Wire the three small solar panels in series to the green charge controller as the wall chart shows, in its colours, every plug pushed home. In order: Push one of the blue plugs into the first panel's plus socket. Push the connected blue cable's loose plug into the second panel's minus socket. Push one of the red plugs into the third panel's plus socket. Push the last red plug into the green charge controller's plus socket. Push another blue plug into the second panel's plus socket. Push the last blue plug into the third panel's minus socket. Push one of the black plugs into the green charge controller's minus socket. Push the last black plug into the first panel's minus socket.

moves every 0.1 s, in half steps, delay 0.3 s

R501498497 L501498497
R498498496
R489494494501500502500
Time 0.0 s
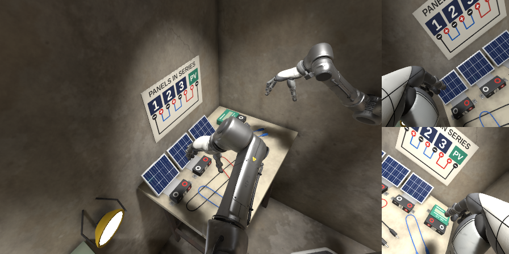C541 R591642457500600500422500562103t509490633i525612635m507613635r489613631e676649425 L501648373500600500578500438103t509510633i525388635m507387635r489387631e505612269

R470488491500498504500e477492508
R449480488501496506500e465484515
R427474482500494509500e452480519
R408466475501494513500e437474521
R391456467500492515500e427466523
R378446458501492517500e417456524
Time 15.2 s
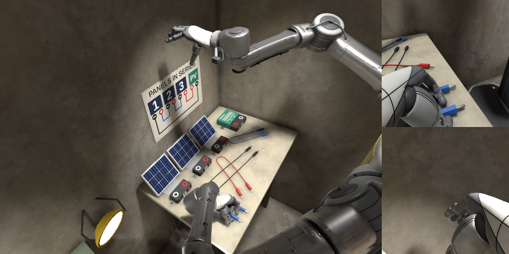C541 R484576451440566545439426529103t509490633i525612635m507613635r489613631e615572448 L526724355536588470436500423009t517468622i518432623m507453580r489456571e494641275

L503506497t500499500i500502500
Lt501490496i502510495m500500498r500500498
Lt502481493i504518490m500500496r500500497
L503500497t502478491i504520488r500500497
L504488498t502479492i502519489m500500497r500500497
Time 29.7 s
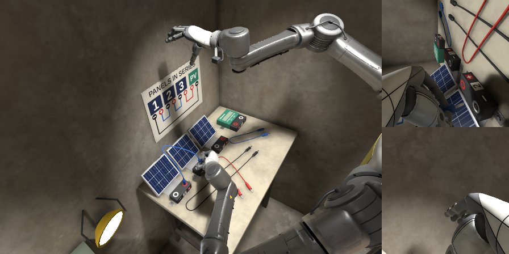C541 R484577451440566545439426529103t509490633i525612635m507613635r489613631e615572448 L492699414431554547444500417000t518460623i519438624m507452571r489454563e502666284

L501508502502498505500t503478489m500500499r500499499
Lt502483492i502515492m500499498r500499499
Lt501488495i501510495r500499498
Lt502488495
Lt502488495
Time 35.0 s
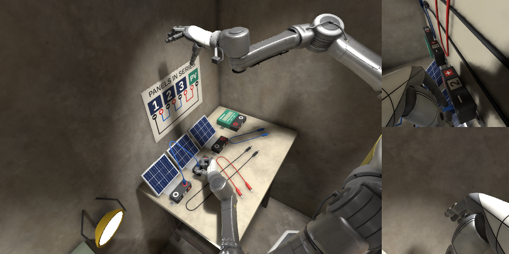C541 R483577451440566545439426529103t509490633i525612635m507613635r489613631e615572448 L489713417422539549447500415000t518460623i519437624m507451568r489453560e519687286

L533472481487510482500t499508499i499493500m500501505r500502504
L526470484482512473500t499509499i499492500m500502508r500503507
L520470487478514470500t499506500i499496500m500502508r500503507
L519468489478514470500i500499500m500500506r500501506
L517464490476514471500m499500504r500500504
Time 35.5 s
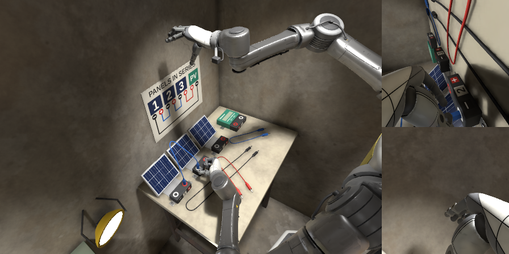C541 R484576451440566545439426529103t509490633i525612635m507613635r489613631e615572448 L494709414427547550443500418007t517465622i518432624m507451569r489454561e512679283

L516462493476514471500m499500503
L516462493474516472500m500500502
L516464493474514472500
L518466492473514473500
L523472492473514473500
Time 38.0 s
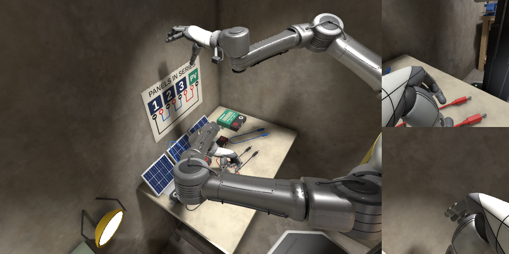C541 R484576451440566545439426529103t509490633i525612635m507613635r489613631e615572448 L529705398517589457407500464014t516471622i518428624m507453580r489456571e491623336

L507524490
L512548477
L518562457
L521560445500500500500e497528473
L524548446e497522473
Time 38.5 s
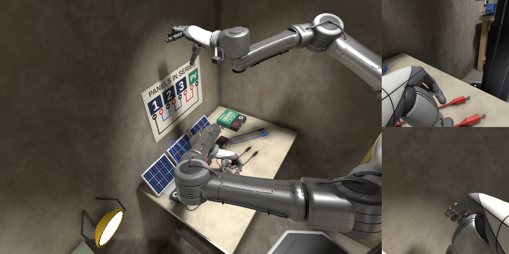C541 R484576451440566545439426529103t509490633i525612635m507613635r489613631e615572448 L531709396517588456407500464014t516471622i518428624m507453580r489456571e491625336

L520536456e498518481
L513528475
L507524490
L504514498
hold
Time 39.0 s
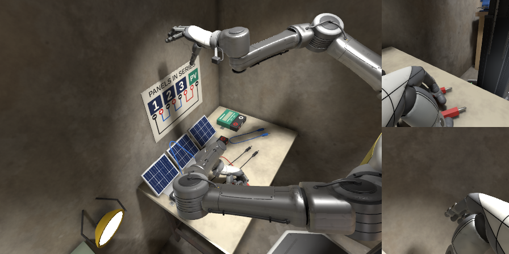C541 R484576451440566545439426529103t509490633i525612635m507613635r489613631e615572448 L535722384517588456407500464014t516471622i518428624m507453580r489456571e490631329

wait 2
Lt500499501i500501501
Lt500496501i500504501
hold
L502504499t501495500i500505500
Lt501495500i501505500
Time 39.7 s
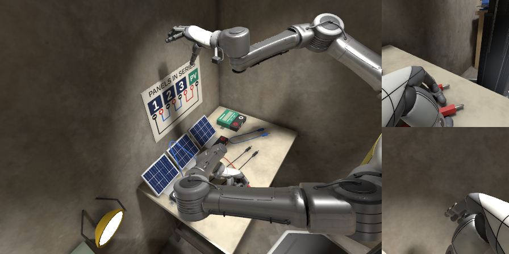C541 R484576451440566545439426529103t509490633i525612635m507613635r489613631e615572448 L535724384517588456407500464013t516470622i518428623m507453580r489456571e490633328

Li501505500
Lt500496500i500504500
Li500503499
Lt501488496i502511494m500500497r500500498
Lt502480492i504519489r500500497
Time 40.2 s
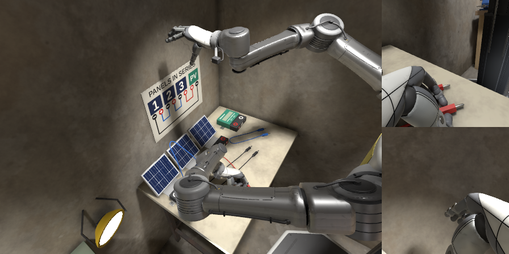C541 R484577451440566545439426529103t509490633i525612635m507613635r489613631e615572448 L535724384517588456407500464004t517464622i519435623m507453580r489456571e490633328

L502500499t502478491i504520488m500500496r500500497
L502488499t502479492i504520490m500500497r500500497
L502474499t501481493i503518491m500500497r500500497
L503458503508500503500t501481492m500500497r500500497
L503442507518500507500t501485494i501514493m500500497r500499497
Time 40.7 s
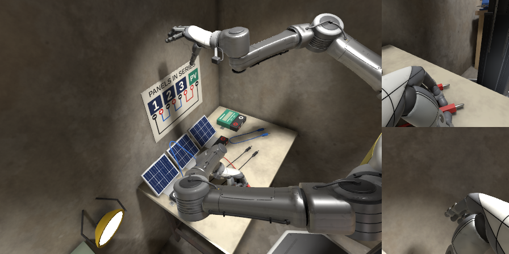C541 R483577451440566545439426529103t509490633i525612635m507613635r489613631e615572448 L535724384517588456407500464001t518462621i519437622m507453577r489456568e490633328

L501432517527500512500t501490496i497508496m500500497r500499497e487444471
L502430530532500514500t501492496i498506497m500500497r500499497
L507438545534500513500t501492496m500500497
L512450556536498512500t501492497i501507497m500499497r500499498
L517466563537498514500t501490497i501509497
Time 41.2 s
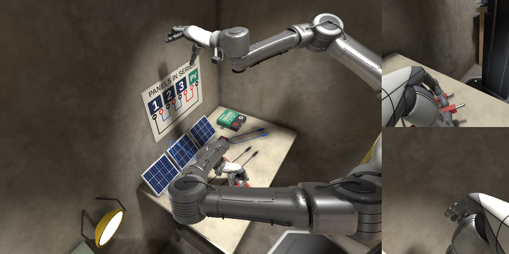C541 R483577451440566545439426529103t509490633i525612635m507613635r489613631e615572448 L535713386512594467407500464000t518461622i520438623m507453572r489455563e487624323

L521476567535500515500t501487495i501511495m500499499r500499499
L526484569535500515500t502485494i502513493e503496521
L526488569537498514500t502483493i503515492e504498524
Re496508500 L528490568537498514500t502481491i503517490e503510523
L528490568537500514500t502479490i503519489
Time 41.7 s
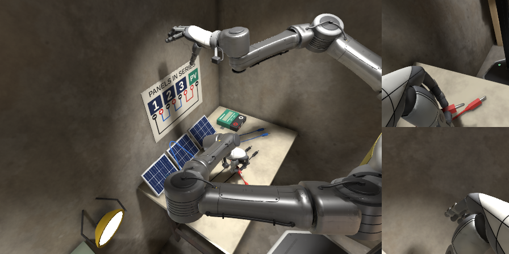C541 R483577451440566545439426529103t509490633i525612635m507613635r489613631e615572448 L537702402500600498407500464000t518461622i519438623m507452568r489454560e487617321

L527490571538500516500t503478489i501520487
L524494570538500516500t503478490i501520488
L516496571537500514500t503478489
L504498573539498513500t503477489
L490504572538498516500t503477489
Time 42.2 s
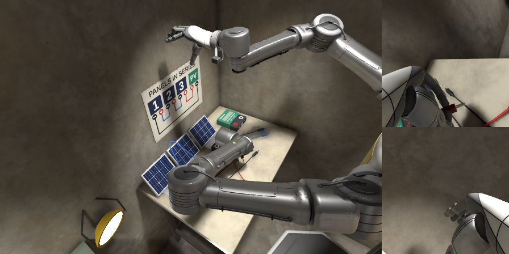C541 R484576451440566545439426529103t509490633i525612635m507613635r489613631e615572448 L544698424486593533407499463000t518461622i519438623m507452568r489454560e488623328

L478508569538498516500t503477489
L468512567538498516500t503477489
L460514564538498516500t503477489
L459516560538500516500t503477489
L459516560538500516500t503477489
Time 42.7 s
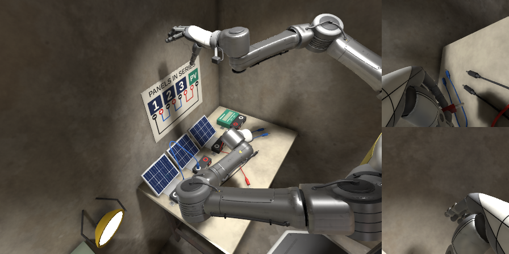C541 R484576451440566545439426529103t509490633i525612635m507613635r489613631e615572448 L543698442476578558407500462000t518461622i519438623m507452568r489454560e492639329

L457518561536498517500t503477489
L460520557533496516500t503477489
L468526542525498513500t503477489
L479530527515498509500t502477489
L490520513t503480490i504518490
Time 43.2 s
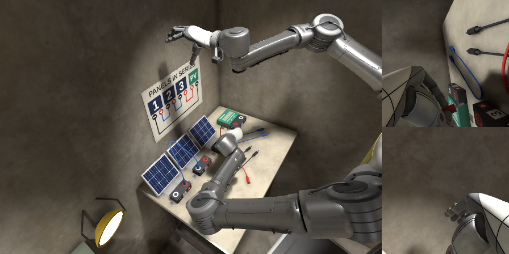C541 R483576451440566545439426529103t509490633i525612635m507613635r489613631e615572448 L532700460468551580407501462000t518461622i519438623m507452568r489454560e499659329

L497508503503498501500t502482492i503516492
Lt501487495i502511495m500499499r500499499
Lt501490496i501508497
Lt501490496i501508496
Lt501490496r500500501
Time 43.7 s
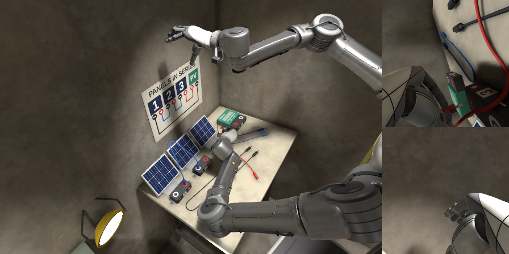C541 R484577451440566545439426529103t509490633i525612635m507613635r489613631e615572448 L526704467464539585408500461000t518461622i519438623m507452568r489454560e506669331

L503504501
L502512504503500501500
L502514504
L501510502
L502506499t501490495m500501501
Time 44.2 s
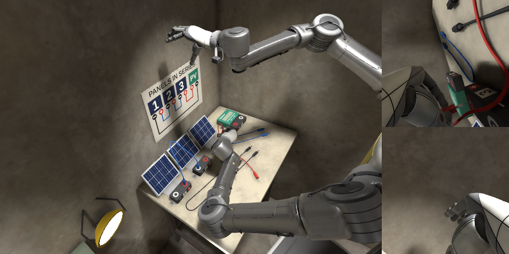C541 R484576451440566545439426529103t509490633i525612635m507613635r489613631e615572448 L526705467464539585408500461001t518461622i519438623m507451567r489453560e507670331

L504508498t501490495
L504508498t501490495
L503508497t501490496
L503506497t501490496
Lt501488496i502509496
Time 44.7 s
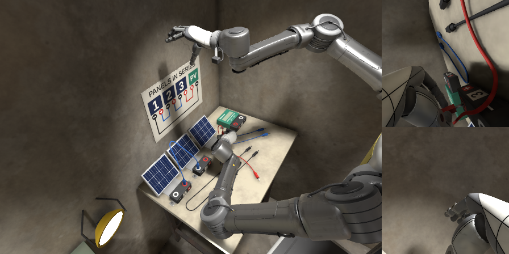C541 R484576451440566545439426529103t509490633i525612635m507613635r489613631e615572448 L526708467464538585408500461000t518461622i519438623m507451568r489453560e509673331

L502504499497500499500t501486494i502512494
Lt501484493i502514493
Lt501481492i503516492
L502502499500500500500t502478490i504519490
Lt502477489i504520488
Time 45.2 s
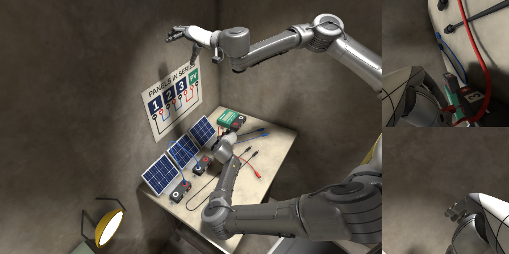C541 R484576451440566545439426529103t509490633i525612635m507613635r489613631e615572448 L526709467464538585408500461000t518461622i519438623m507452568r489453560e509673331

Lt502477489
Lt502477489
Lt502477489
Lt502477489
L503504497t503473485i505525483
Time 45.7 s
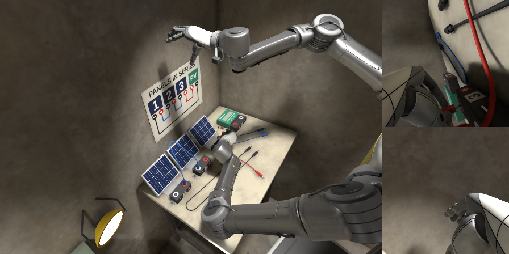C541 R484577451440566545439426529103t509490633i525612635m507613635r489613631e615572448 L526709467465538585408501461000t518461622i520438623m507452568r489453560e509673331

L503506497t504466480i506530477
L504508498t505465479i507531476
L504514498t505464478i508532476
L504520498t505464478
L504524498t505464478i508533475
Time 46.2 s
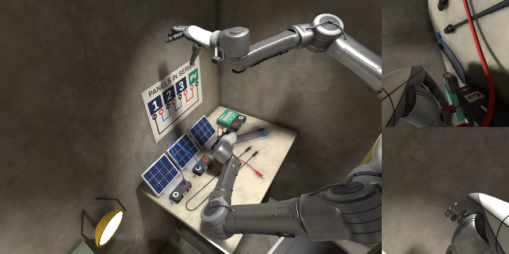C541 R484576451440566545439426529103t509490633i525612635m507613635r489613631e615572448 L526709467465538585408501461000t518461622i519438623m507452568r489453560e509673331

L504524498t505464477
L504528498t505464477
L504530498t505464478i508533474
L502528499t505465478
L502522499t505464478
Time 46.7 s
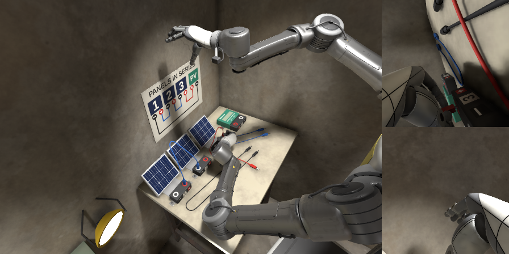C541 R484576451440566545439426528103t509490633i525612635m507613635r489613631e615572448 L526711467465537586408501462000t518460622i519438623m507452568r489453560e510674331

L502518499t505464478
L502516499t505464478
L504514498t505464478
Lt505464478
Lt505464478
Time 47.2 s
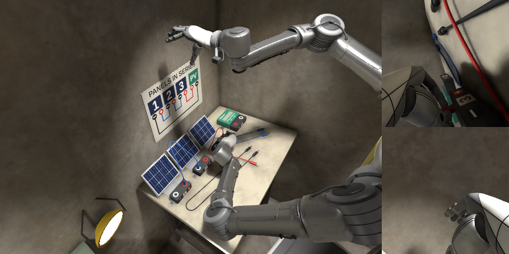C541 R484576450440566545439426528103t509490633i525612635m507613635r489613631e615572448 L526713467465537586408501462000t518460622i519438623m507452568r489453560e510675331

Lt505464478
L504512498t503474487i506525484
L504506498t501492497i502508496
L502498499t500501500i500499500
hold
L505496496498500501500t500501500i500499500
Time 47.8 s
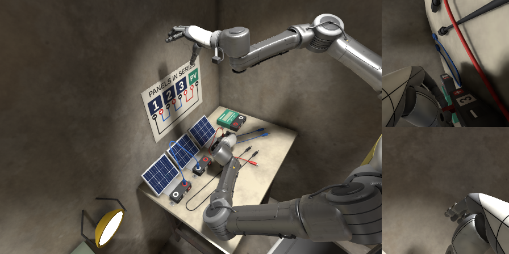C541 R484576451440566545439426529103t509490633i525612635m507613635r489613631e615572448 L526712467465538586408501462000t518460622i519438623m507452568r489453560e510675331

L511486480495498498500t500501500i500499500
L518476466489496496500t499503500i499496500
L521472462481494491500t499507500i499493500m500501504r500502503
L519470470472490486500t499507500i499493500m500502507r500501505
L516470477469488483500m500502508r500501506
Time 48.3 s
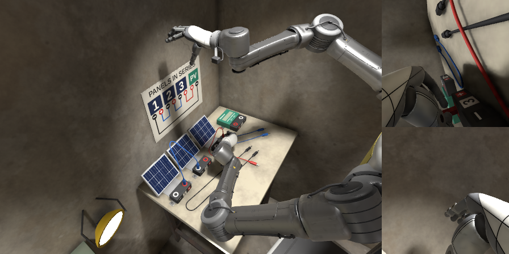C541 R483577451440566545439426529103t509490633i525612635m507613635r489613631e615572448 L528710463464542583408500460003t517463622i519435623m507452568r489453560e508673328

L516468482467488484500m500500507r500501506
L517464484466488482500m500499505r500501505
L518462486468488481500r500502504e476426535
L520464485470488481500e481432532
L521470482470488481500m500500501e485436531
